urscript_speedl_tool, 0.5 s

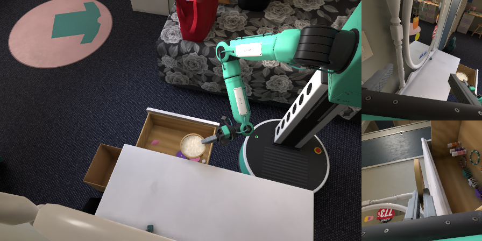R 69 1028 439, -95 5 -31, 5 100 0, 8. L 524 480 59, -90 41 -18, -17 6 98, 110. Camera 1828, -3 88 48, 100 4 0

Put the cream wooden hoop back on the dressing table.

speedl(in_tool([-0.114, 0.006, -0.098, -0.02, -0.73, -0.04]), a=5) # right
rq_move(255) # right
speedl(in_tool([0.000, 0.000, 0.000, 0.00, 0.00, 0.00]), a=5) # left
rq_move(0) # left
